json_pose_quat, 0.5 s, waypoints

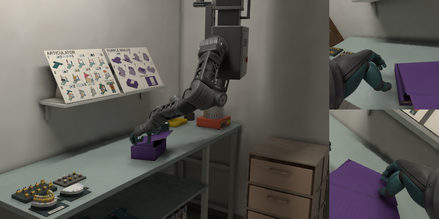R 401 51 126, 14 5 -99, 99 -10 14, 25, tips 15 26 125, 24 67 125, 6 67 125, -10 40 66. L 402 248 119, 13 -42 -90, -94 -34 2, 52, tips 15 -13 124, 24 -80 125, 6 -80 126, -10 -41 66. Base. Camera -300 1972 671, 31 -93 -20, -95 -32 0
{"right": {"position": [0.401, 0.051, 0.126], "rotation": [0.032, 0.738, 0.670, 0.069], "gripper": 0.025, "thumb": [0.015, 0.026, 0.125], "index": [0.024, 0.067, 0.125], "middle": [0.006, 0.067, 0.125], "ring": [-0.010, 0.040, 0.066]}, "left": {"position": [0.402, 0.248, 0.119], "rotation": [0.138, 0.799, -0.557, 0.180], "gripper": 0.052, "thumb": [0.015, -0.013, 0.124], "index": [0.024, -0.080, 0.125], "middle": [0.006, -0.080, 0.126], "ring": [-0.010, -0.041, 0.066]}, "base": [0.000, 0.000, 0.000]}

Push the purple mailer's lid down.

{"right": {"position": [0.401, 0.051, 0.125], "gripper": 0.027, "thumb": [0.014, 0.025, 0.125], "index": [0.023, 0.067, 0.125]}, "left": {"position": [0.410, 0.222, 0.094], "rotation": [0.144, 0.767, -0.608, 0.146], "middle": [0.006, -0.081, 0.126]}}
